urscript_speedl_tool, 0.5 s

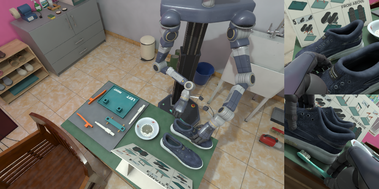R 220 1014 546, -10 97 -23, -55 -24 -80, 3, tips 15 35 124, 18 54 125, 3 52 124, -13 49 121, -28 52 109. L 290 977 403, -36 91 23, 54 0 84, 71, tips 16 -1 124, 21 -86 125, 4 -89 125, -12 -91 121, -26 -89 109. Base. Camera 1039, -4 80 60, 100 5 0

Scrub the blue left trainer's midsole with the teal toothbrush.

speedl(in_tool([0.206, -0.020, 0.008, 0.00, -0.02, 0.04]), a=5) # right
rq_move(255) # right
set_thumb([-0.001, 0.002, -0.002]) # right
set_index([0.002, 0.009, 0.006]) # right
set_middle([0.000, 0.000, 0.000]) # right
set_ring([0.000, 0.000, 0.000]) # right
set_little([0.000, 0.000, 0.000]) # right
speedl(in_tool([0.000, 0.000, 0.000, 0.00, 0.00, 0.00]), a=5) # left
rq_move(105) # left
set_thumb([0.000, 0.000, 0.000]) # left
set_index([0.000, 0.000, 0.000]) # left
set_middle([0.000, 0.000, 0.000]) # left
set_ring([0.000, 0.000, 0.000]) # left
set_little([0.000, 0.000, 0.000]) # left
set_base([0.000, 0.000, 0.000])
